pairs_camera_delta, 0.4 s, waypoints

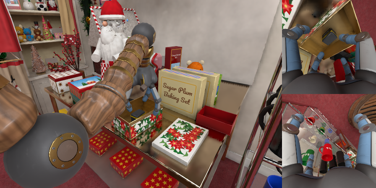R 475 56 -1, 2 91 42, -76 -26 60, 195, tips 0 -110 179, 109 0 179, 0 109 179, -109 0 179. L -9 36 656, -6 82 56, -65 39 -65, 77, tips 0 57 179, 90 0 179, 0 -40 179, -85 0 179. Camera 412, -2 -91 -42

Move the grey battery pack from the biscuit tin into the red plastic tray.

R: position x=+0 y=+0 z=+0 rotation rx=+0.0 ry=+0.0 rz=+0.0 | L: position x=+1 y=+47 z=+23 rotation rx=+0.1 ry=+0.4 rz=+0.3 thumb thumb_x=+0 thumb_y=+0 thumb_z=+0 index index_x=+0 index_y=+0 index_z=+0 middle middle_x=+0 middle_y=+0 middle_z=-1 ring ring_x=+0 ring_y=+0 ring_z=+0
